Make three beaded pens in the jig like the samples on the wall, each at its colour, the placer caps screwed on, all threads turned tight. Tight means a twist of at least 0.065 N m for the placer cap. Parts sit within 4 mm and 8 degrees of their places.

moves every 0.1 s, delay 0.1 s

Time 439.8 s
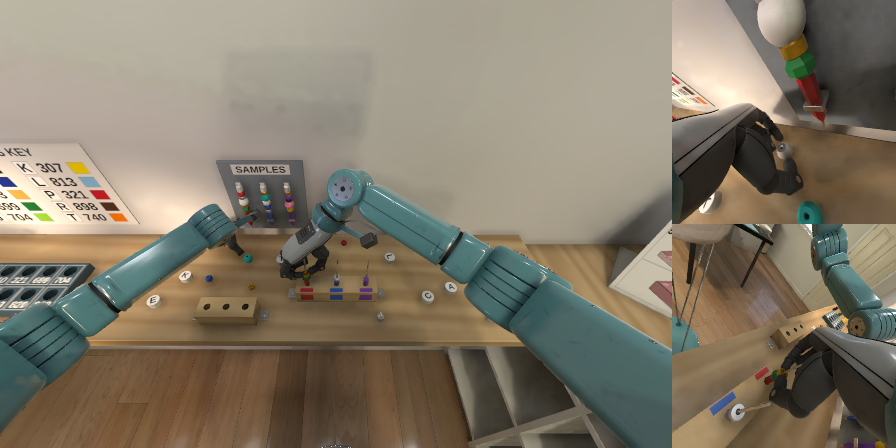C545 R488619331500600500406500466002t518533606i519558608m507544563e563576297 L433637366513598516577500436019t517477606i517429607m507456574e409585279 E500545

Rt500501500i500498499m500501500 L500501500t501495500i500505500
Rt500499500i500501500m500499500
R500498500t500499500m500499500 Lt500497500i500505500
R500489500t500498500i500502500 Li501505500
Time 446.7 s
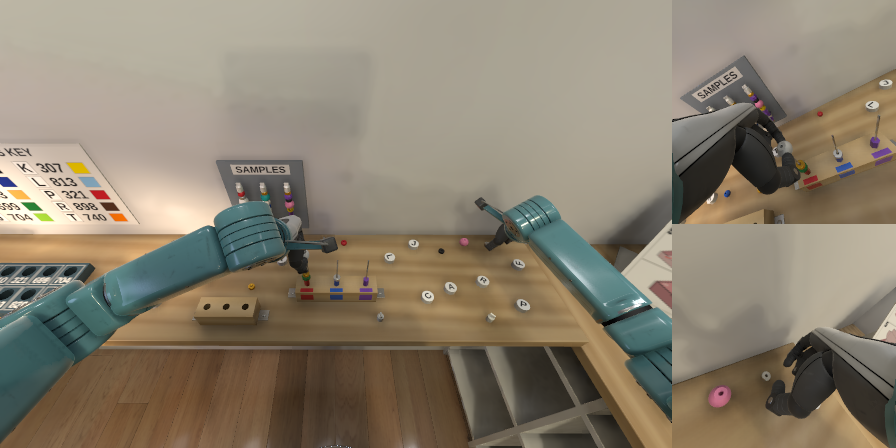C545 R609631364489598518586500551014t517526607i518567608m506543574e609586271 L488605330520598504518500402008t518469606i518438608m507455562e416582285 E500545

hold
hold
hold
R498504503t500501499i500499499 L500506500
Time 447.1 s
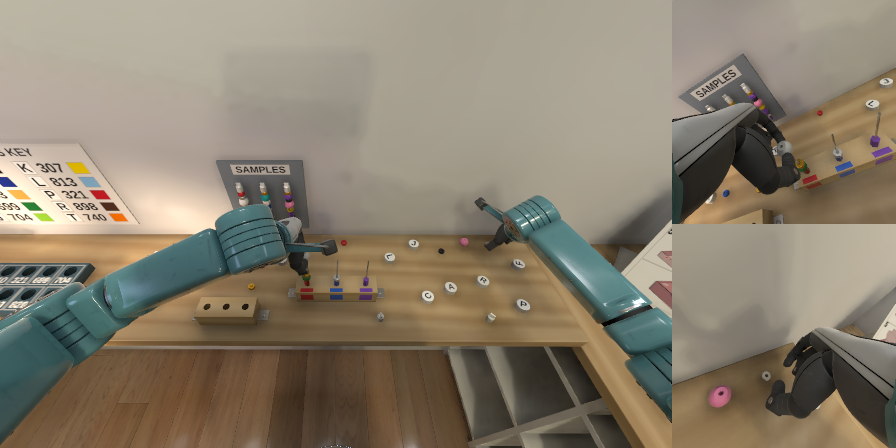C545 R609631364489598518586500551014t517526607i518567608m506543574e609586271 L488605331520598504518500402008t518469606i518438608m507455562e416583285 E500545

R496509505t500501500 L500514500
R495512506t500501500 L500520500
R495513507 L500521500
R497511506 L500518500
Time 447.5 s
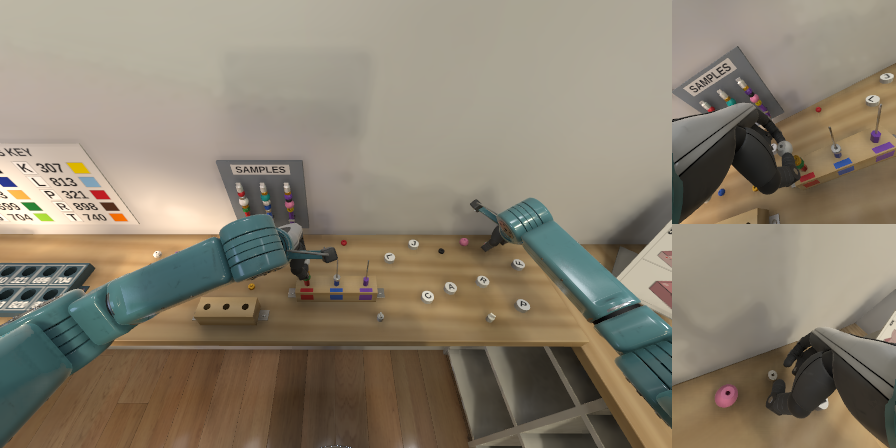C545 R608635366489598518586501551013t517527607i518567607m506543574e606588273 L488611331520598504518500402008t518469606i518438608m507455562e415586282 E500545

R498508504 L500513500
L500507500t501496499i501507497
L500503500
hold
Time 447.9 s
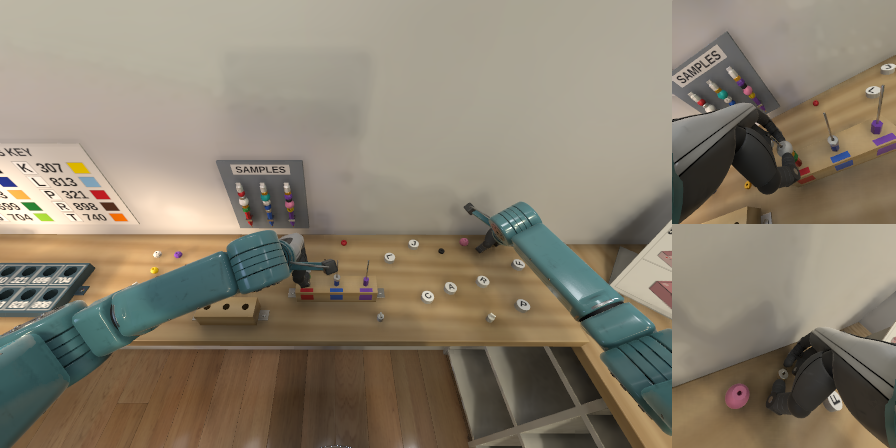C545 R607637368489598518586500551013t517527607i518567607m506543574e604588274 L488616331520598504518500402008t518470607i518438608m507455562e415587281 E500545

hold
hold
R500501500t500503500i500498501 Lt501497499i501505498
R500502500t500505500i500496501 Lt500499499i500502499
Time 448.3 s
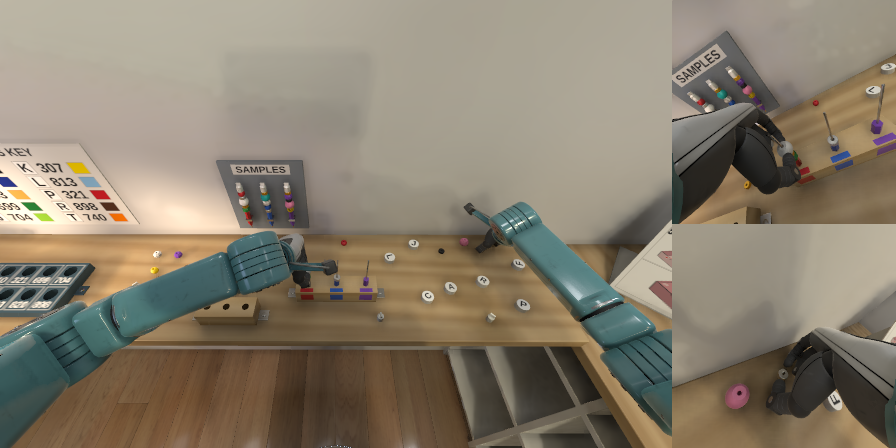C545 R607638368489598518586500551011t517528607i518566608m506543574e604588274 L488616331520598504518500402008t519470607i518438608m507455562e415587281 E500545

R500502500i500495500 Lt500501500i500499500
R500502500i500495500 L500498500i500499500
Rt500502500i500495500 L500490500t500502500i500499499e499493505
Rt500502500i500495500 L500480501500501500500t500503500i500498500
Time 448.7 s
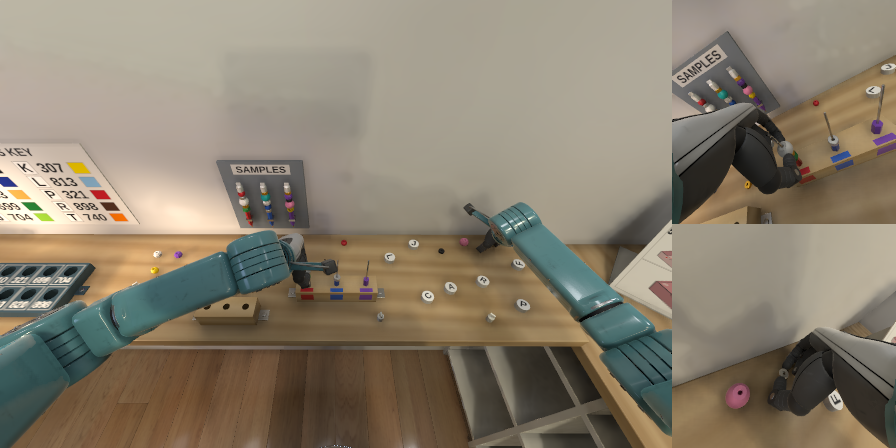C545 R607638368489598518586500551005t517532606i518560608m506543574e604588274 L488613331521598504518500402011t518472607i518436608m507455562e415586282 E500545

Rt500503500i501495500 L499472501500503500500t499506500i499494500m500501502
Rt500499500i500499500 L496470501500504501500t498505499i499494500m500501506
Rt500501498i500498498m500500499 L487479503500506502500t499502499m500501508
Rt501503498i501496497m500500497 L477492505501509501500m500501507
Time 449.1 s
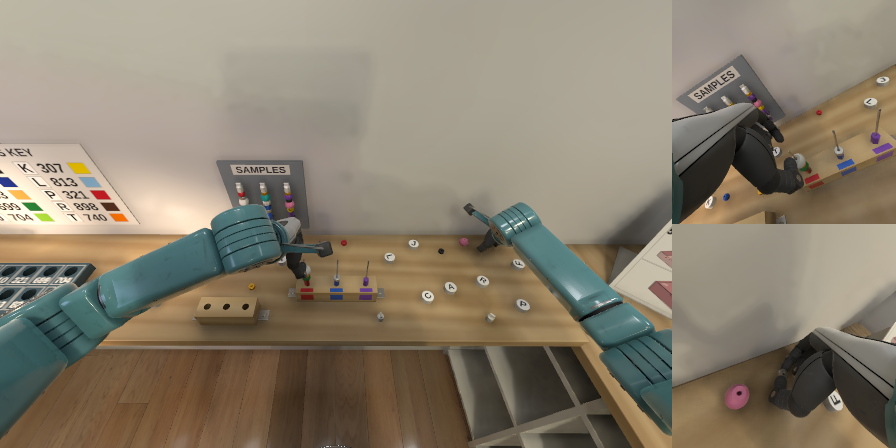C545 R607638368489598518586500551003t517532606i518558607m506543574e604588274 L484603331519598503510501401018t517477606i517430608m507457569e412581285 E500545

Rt501505498i501495498 L465504507501513502500m499500505
R499499499m500500497 L456511508501516503500m499500504
R498492499500499500500t500505499i501494498m500500497 L451514509501517503500
R497483499500497500500t500504499m500500497 L449515509501517502500m500500501e457478468
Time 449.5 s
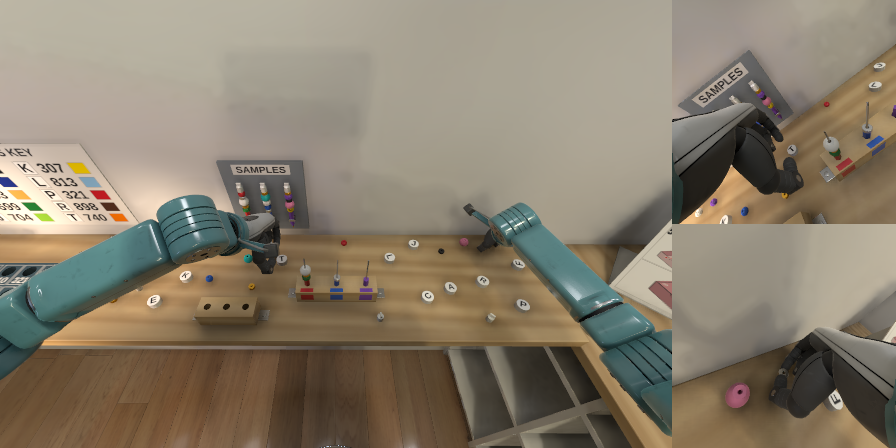C545 R607637367489598518586500551002t518534606i519558608m506544570e605588274 L468607334516599500490502401018t517476606i517430608m506457574e395575274 E500545

R488476497500493500500t500502499i501496498m500500497 L449516509501518502500
R476474493500490500500t500501499i500497498m500500497 L449516509501518503500
R464475489500488500500e507498495 L449516510502518503500
R457475488500486500500t500502499i500496498m500501499e505498497 L449516510502518503500
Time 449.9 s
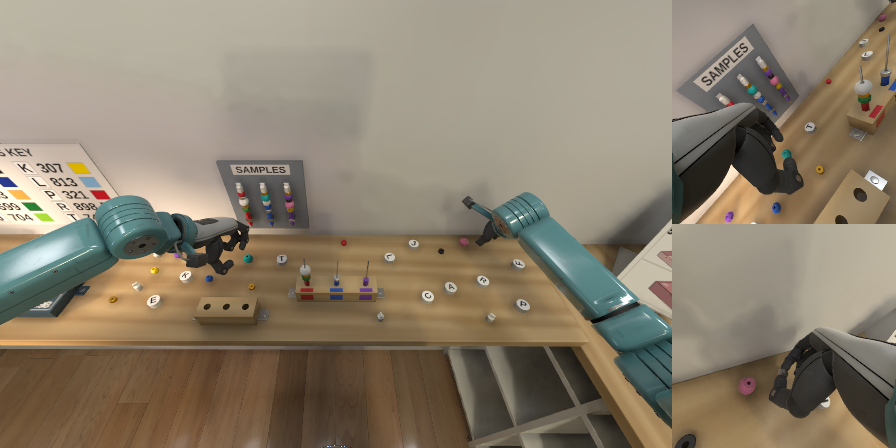C545 R597626365487598517578500562002t518533606i518558608m506544566e608587272 L445614338512599498464503407018t517476606i517430608m506457574e382566262 E500545

R454475487499486500500t500503499m500501499e502499500 L449515510502518503500
R453476486499486500500i501495497m500501498e499499503 L449514510502518503500
R453476486500485500500t500504498i501494497 L449515509502519503500
R452476486500485500500m500500498 L449516509501519503500
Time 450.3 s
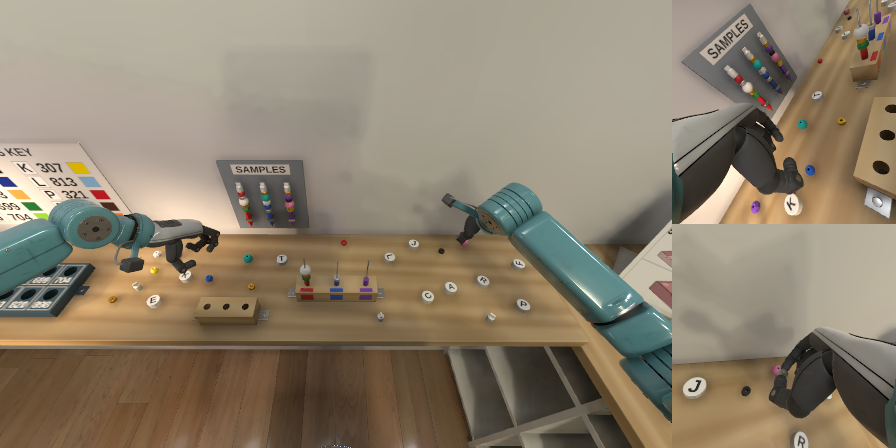C545 R577616358484598513563499578003t518533606i518558608m506545565e608586272 L423620342507600498441503420018t517476606i517430608m506457574e378562258 E500545

R452478486499486501500t500505498 L449516509501519504500
R451481486499486501500i501494497 L450516510502519504500
R451482486500485500500 L452514510502517503500
R450484485500485500500t500503499i501495498 L456513508501515503500
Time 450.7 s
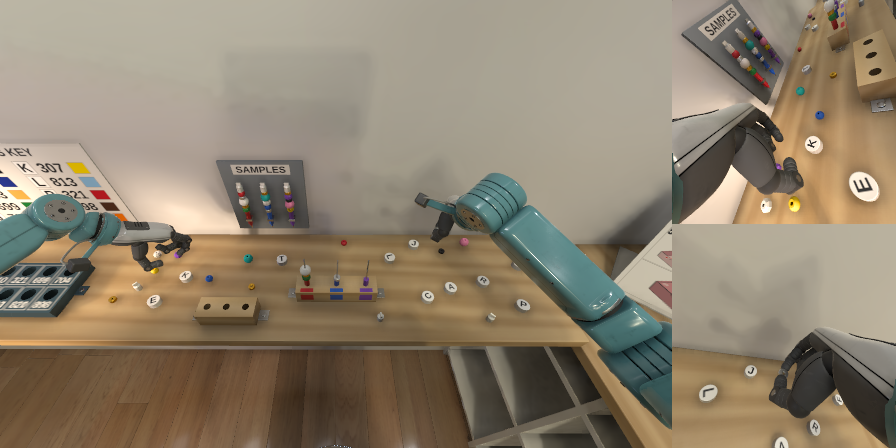C545 R556607352482598510545500589003t518534606i518558608m506545563e602587277 L401627346503600499421502438018t517476606i517430608m506457574e383566265 E500545

R449487485500486500500t500502499i501496498e481499514 L465511506501513503500
R449489485499486500500t500501499i501497498m500500501 L476508504501509503500
R449491485499485501500m500500502 L488504502
R448493485500485501500 L496501501500501501500
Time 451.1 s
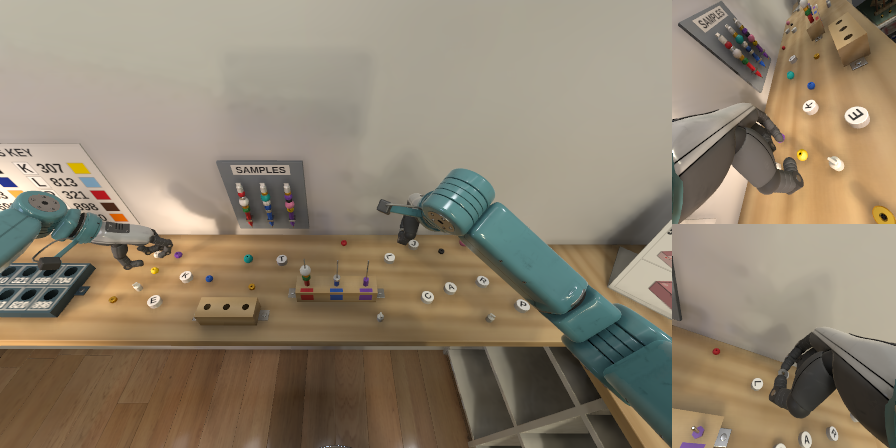C545 R534602345480598505525500597003t518533606i519558608m506545564e593587283 L390630348501600500414500449018t517476606i517430608m506457574e389567273 E500545

R448495485500486500500m500500502 L498500500
R448497484500486500500
R447499484500486501500e472499511
R448500485500486501500e473496511
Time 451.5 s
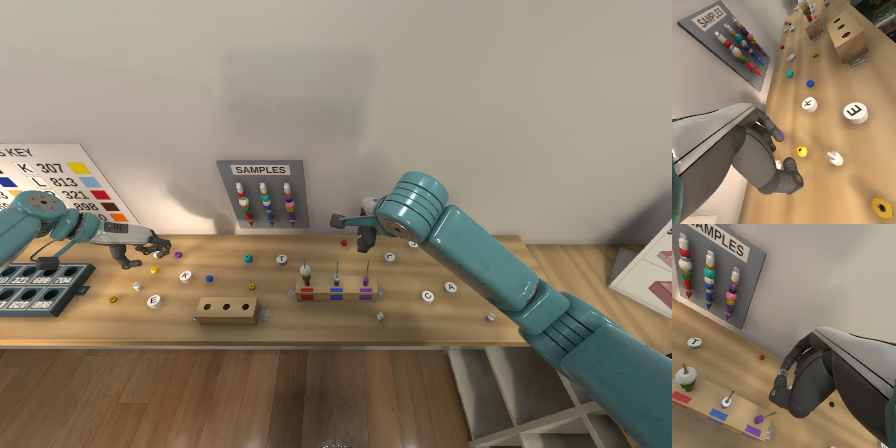C545 R508600337479598500501500600003t518533606i519558608m506545566e580588288 L390630348500600500414500450018t517476606i517430608m506457574e389567274 E500545

R451500486500486500500i500496498e477490513
R455500487500487500500t500502499i501495498e478490512
R465500490500490501500i501496498m500500499e481494507
R476500492500493501500t500501499
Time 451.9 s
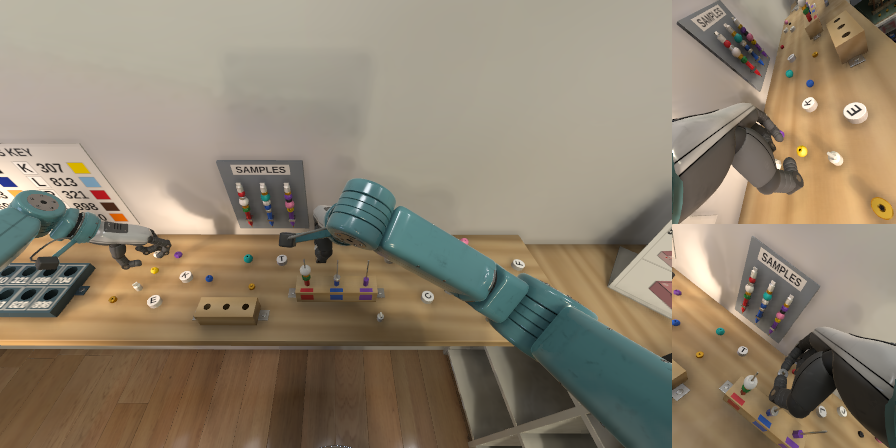C545 R491600332480598497484500599003t518533606i519558608m506545566e570584292 L390630348500600500414500450018t517476606i517430608m506457574e389567274 E500545

R488499496m500499500
L501500500
Rm500500501
hold
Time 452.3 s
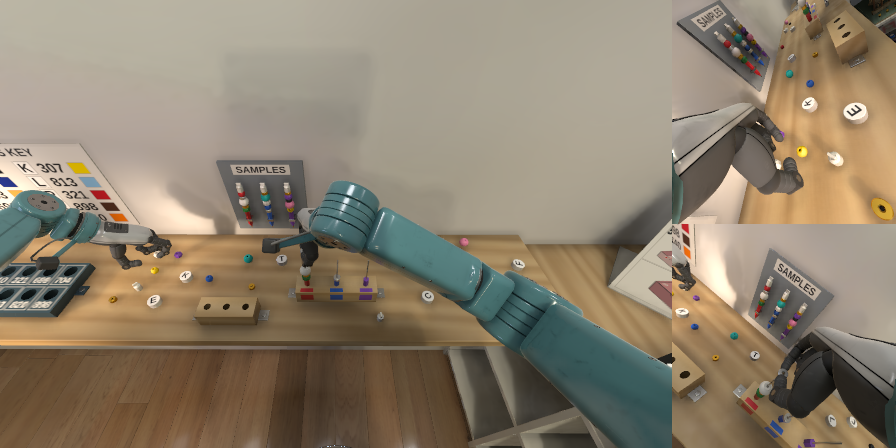C545 R489600331480598497482500598002t518533606i519558608m506544566e568584292 L390630348500600500414500450018t517476606i517430608m506457574e389567274 E500545

R500501500
R498505500
R497510500
R498512499
R500511499
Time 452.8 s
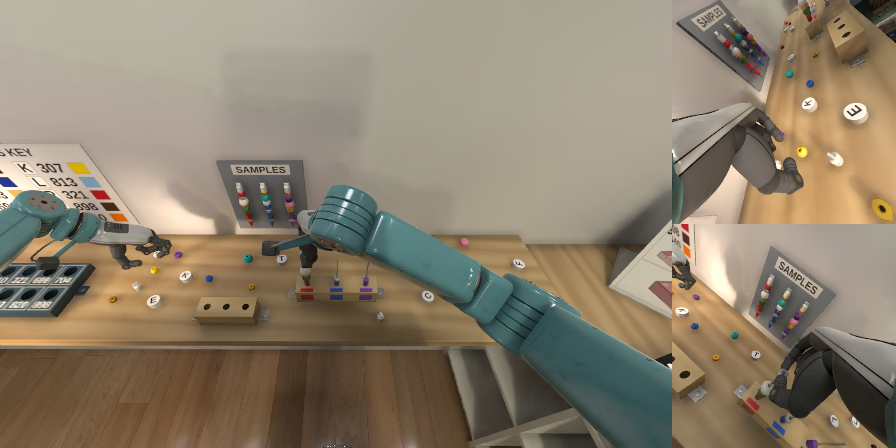C545 R488604331479598497482500598003t518533606i519558608m506544566e568585291 L390630348500600500414500450018t517476606i517430608m506457574e389567274 E500545

R500507500
hold
R500500500
hold
